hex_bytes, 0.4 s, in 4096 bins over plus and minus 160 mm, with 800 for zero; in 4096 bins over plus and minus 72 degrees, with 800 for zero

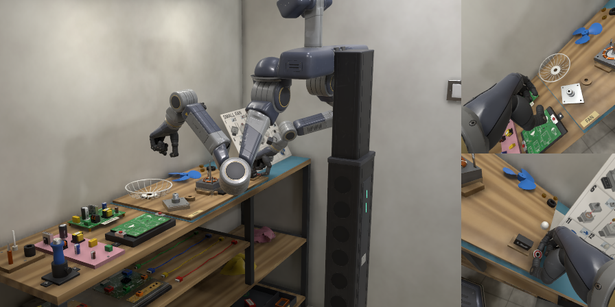R 112 640 2132, -7 99 -12, -84 0 54, 8, tips 18 30 107, 18 62 108, 6 43 68, -10 40 60, -21 39 54. L -221 435 1690, 0 100 0, 71 0 -70, 12, tips 17 -28 107, 17 -66 108, 6 -43 74, -10 -41 66, -21 -39 60. Base. Camera 1476, 0 24 97, 100 2 0

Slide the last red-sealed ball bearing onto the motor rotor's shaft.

8338046C7800800800F158017EA7FE7FD8107FB80080E7F97F58157FA7FC80E7F0800800800800800800E0C800800800800800800800800800800800800800800800800800800
